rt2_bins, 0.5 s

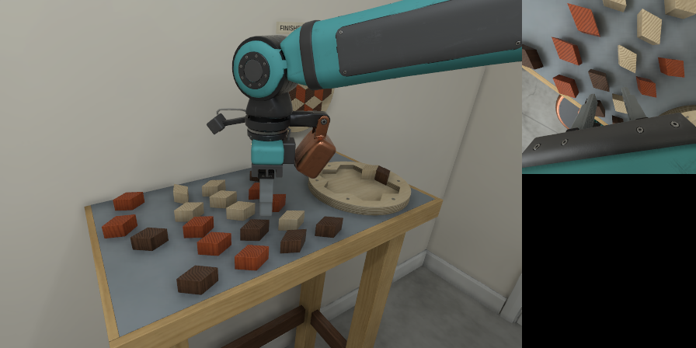R 387 306 66, 0 -1 -100, 95 -31 0, 45. Camera -51 461 342, 85 -28 -44, -30 -95 2

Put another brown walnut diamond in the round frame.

0 125 135 126 128 127 128 151
